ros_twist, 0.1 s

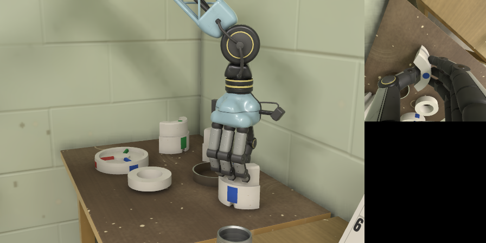R 683 -408 871, 0 0 -100, -100 -10 0, 20, tips 0 -21 175, 30 14 177, 0 22 177, -30 14 177. Camera -85 -903 1206, 74 63 -24, 65 -76 0

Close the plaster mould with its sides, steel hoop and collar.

twist: {linear: {x: 0.000, y: 0.083, z: 0.111}, angular: {x: 0.00, y: 0.01, z: 0.30}}
gripper: {position: 0.005}
thumb: {thumb_x: 0.000, thumb_y: 0.000, thumb_z: 0.000}
index: {index_x: 0.000, index_y: 0.000, index_z: 0.000}
middle: {middle_x: 0.000, middle_y: 0.000, middle_z: 0.000}
ring: {ring_x: 0.000, ring_y: 0.000, ring_z: 0.000}
